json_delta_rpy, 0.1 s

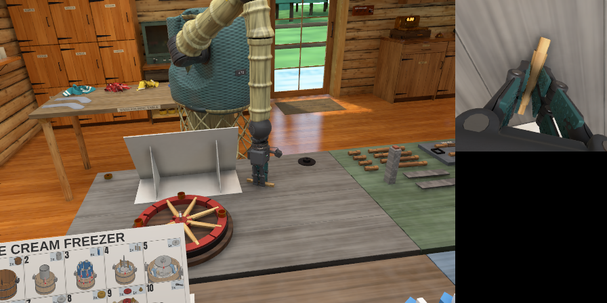R 565 -163 20, 0 0 -100, 52 -85 0, 15. Base. Camera 1482 -850 696, -78 46 -43, 53 85 -5

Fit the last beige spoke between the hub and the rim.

{"arm": {"position": {"x": 0.0, "y": -0.3, "z": 1.1}, "grip": 0.09}}
